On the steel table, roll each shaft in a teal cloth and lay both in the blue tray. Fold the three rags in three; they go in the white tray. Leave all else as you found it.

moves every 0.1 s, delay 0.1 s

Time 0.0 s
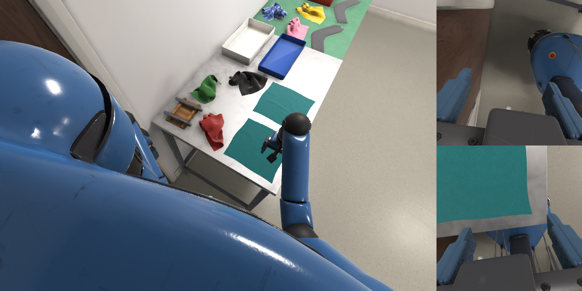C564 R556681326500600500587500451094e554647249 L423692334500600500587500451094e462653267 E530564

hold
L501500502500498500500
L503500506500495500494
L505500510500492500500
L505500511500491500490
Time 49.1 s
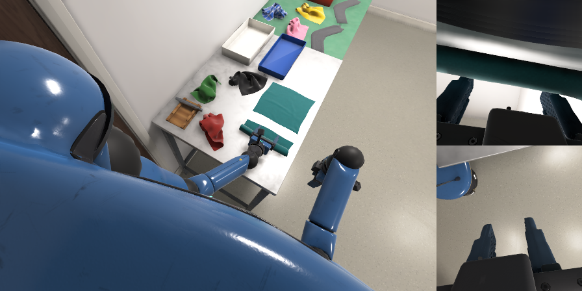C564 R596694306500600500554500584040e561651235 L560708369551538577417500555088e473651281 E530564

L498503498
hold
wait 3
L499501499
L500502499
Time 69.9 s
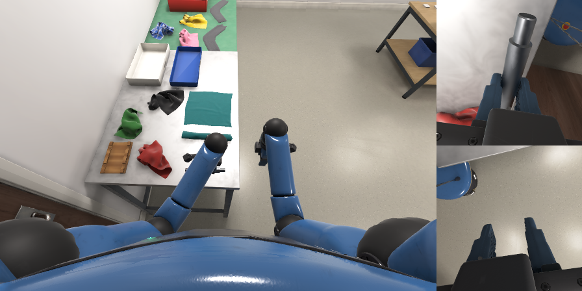C560 R547695343500600500505500600040e552652264 L485697330479598500500500400022e457651262 E500560

B500484511
B500478516
B500472520
B501467524
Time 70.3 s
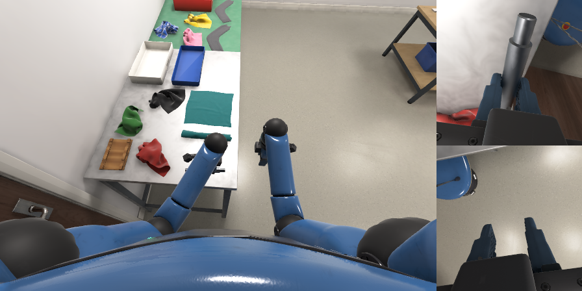C560 R547695343500600500505500600040e552652264 L486697330479598500500500400022e456651262 E500560

B501462528
B501457531
B501453534
B501450536
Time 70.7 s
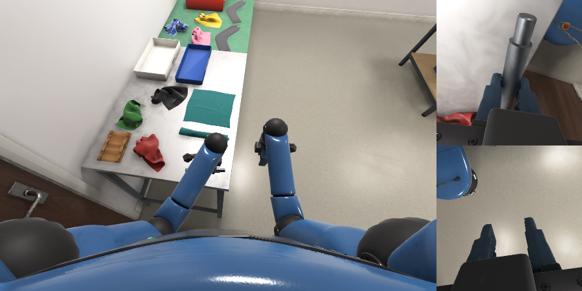C560 R547695343500600500505500600040e551652264 L486697330479598500500500400022e455651263 E500560

B501447538
B502445540
B502442542
B502442542
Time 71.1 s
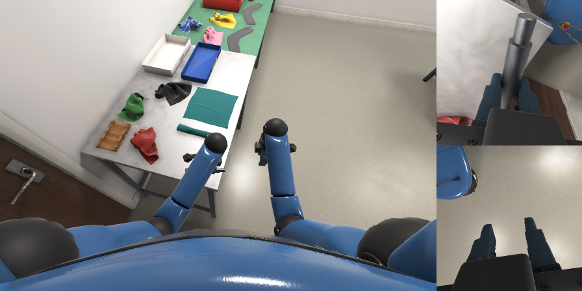C560 R547695343500600500505500600040e550652264 L485697330479598500500500400022e454651263 E500560

B502442542
B502442542
B502443541
B502445540
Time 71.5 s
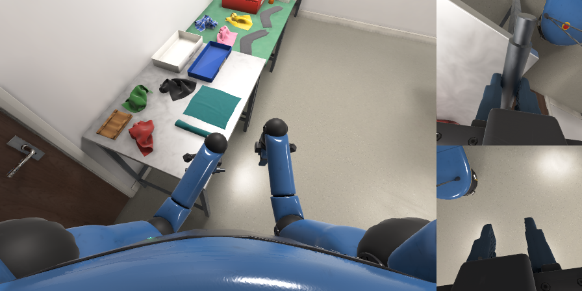C560 R547695343500600500505500600040e550652264 L485697330479598500500500400022e454651263 E500560

B501448538
B501451536
B501455533
B501459530
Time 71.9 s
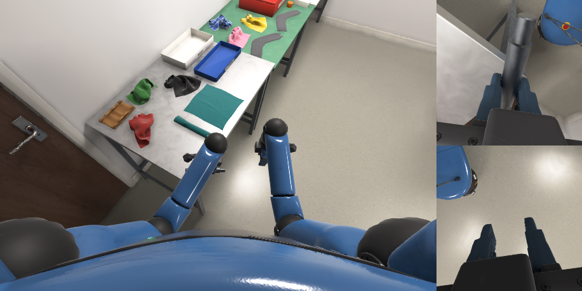C560 R547695343500600500505500600040e550652264 L485697330479598500500500400022e454651263 E500560

B501464526
B500469523
B500474519
B500480514
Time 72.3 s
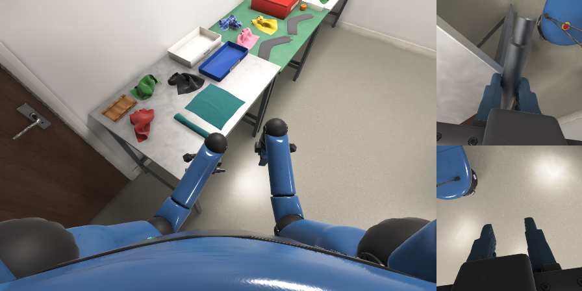C561 R546696343499600500505500600040e551652264 L485697330479598500500500400022e455651262 E500560

B500486510
B500493506
B501497502
B503496503
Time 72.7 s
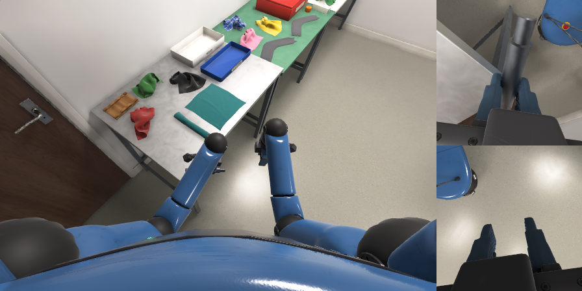C560 R546695343499600500505500600040e552652264 L485697330479598500500500400022e456651262 E500560

B506491508
B509486512
B512482516
B516477521
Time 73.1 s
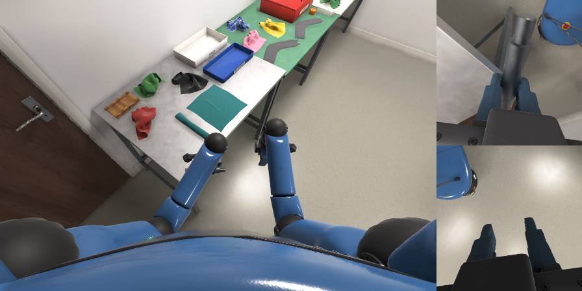C560 R547695343500600500505500600040e553652264 L486697330479598500500500400022e457651262 E500560

B520473525
B522469529
R500500501 B525465532
B528462536
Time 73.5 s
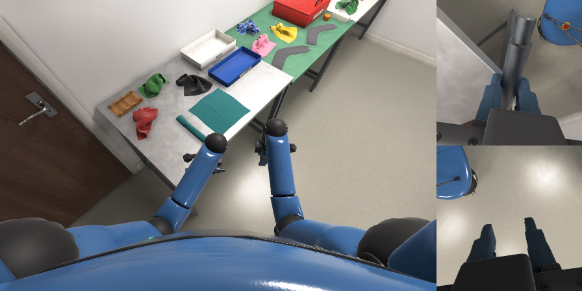C560 R547695343500600500505500600040e551652262 L485697330479598500500500400022e455651262 E500560

B530459539
B532455541
B535452544
B537451546
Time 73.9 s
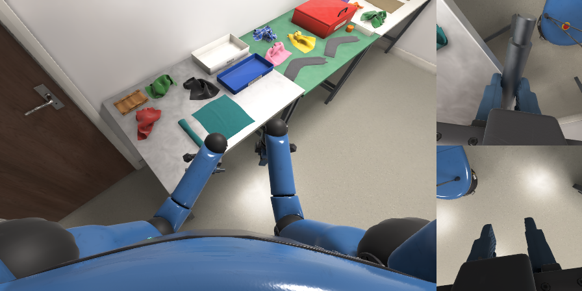C560 R547695343500600500505500600040e551652262 L485696330479598500500500400022e455651262 E500560

B538450548
B539448549
B539446550
B540446551
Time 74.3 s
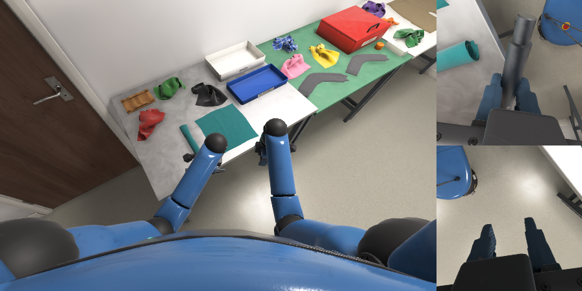C560 R547695343500600500505500600040e550652261 L485697330479598500500500400022e454651261 E500560

B541446552
B541446552
B540446551
B539447549
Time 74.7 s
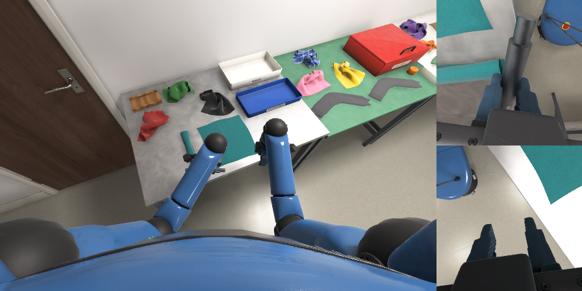C560 R547695343500600500505500600040e550652261 L485697330479598500500500400022e454651261 E500560

B538448548
B537450547
B535452545
B533454543
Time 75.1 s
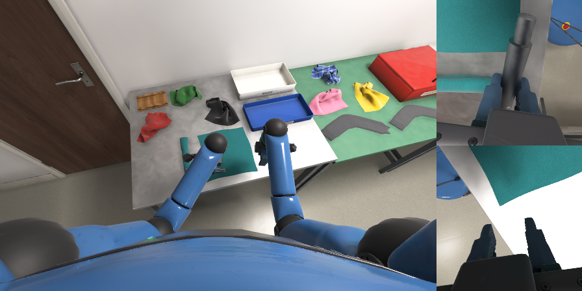C560 R547695343500600500505500600040e552652264 L485697330479598500500500400022e456651262 E500560

B531457541
B529461537
B527464534
B524467530
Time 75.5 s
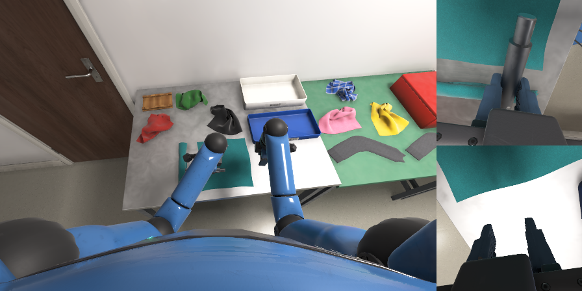C561 R547695343499600500505500600040e550652262 L485697330479598500500500400022e454651261 E500560

B520471527
L499498499501500500500 B517476523
B514480519
B511484514
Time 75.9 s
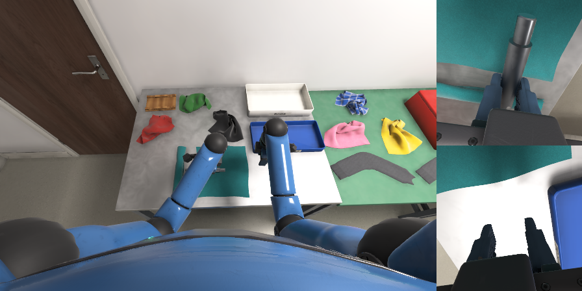C561 R546696342499600500505500600040e552652264 L485697329479598500500500400022e456651261 E500560

B507489510
B504494506
hold
hold
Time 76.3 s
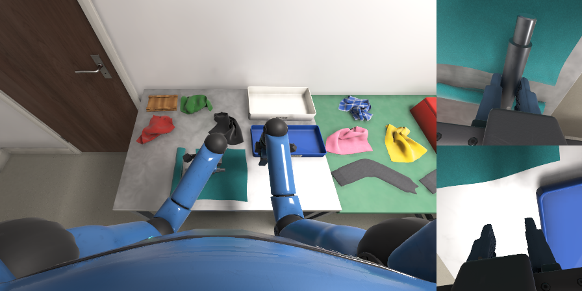C561 R547696342499600500505500600040e552652264 L485697329479598500500501400022e456651261 E500560

hold
hold
hold
hold
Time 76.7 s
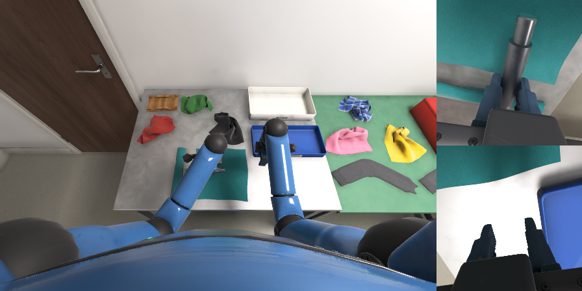C560 R547695343500600500505500600040e553652265 L485697330479598501500501400022e457651262 E500560

R501500491 L508502498
R501500481500499500500 L516506495500501500500
R502501474 L521508492
R502501470500498500500 L524510492500501500500
